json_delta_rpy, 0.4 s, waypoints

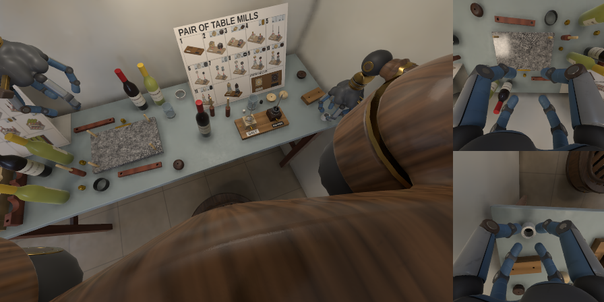R 391 -684 917, 0 0 -100, 67 74 0, 48, tips 0 -34 179, 34 0 179, 0 34 179, -34 0 179. L 603 350 1189, 1 0 -100, -72 70 -1, 76, tips 0 48 179, 48 0 179, 0 -48 179, -48 0 179. Base. Camera 89 -21 1621, 36 -13 -92, -34 -94 0

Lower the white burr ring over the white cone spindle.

{"right": {"position": {"x": 0.0, "y": 0.0, "z": -30.0}, "rotation": {"roll": -0.3, "pitch": 0.0, "yaw": -0.3}, "thumb": {"thumb_x": 0.0, "thumb_y": -0.2, "thumb_z": 0.1}, "index": {"index_x": 0.1, "index_y": 0.0, "index_z": 0.0}, "middle": {"middle_x": 0.0, "middle_y": 0.4, "middle_z": 0.1}, "ring": {"ring_x": 0.1, "ring_y": 0.0, "ring_z": 0.0}}, "left": {"position": {"x": 0.4, "y": 0.1, "z": 0.4}, "rotation": {"roll": 0.2, "pitch": 0.1, "yaw": -0.1}, "thumb": {"thumb_x": 0.0, "thumb_y": 0.1, "thumb_z": 0.0}, "index": {"index_x": 0.1, "index_y": 0.0, "index_z": -0.1}, "middle": {"middle_x": -0.1, "middle_y": -0.1, "middle_z": 0.2}, "ring": {"ring_x": 0.1, "ring_y": -0.2, "ring_z": -0.3}}, "base": {"forward": 0.0, "left": 0.4, "turn_left": 0.0}}
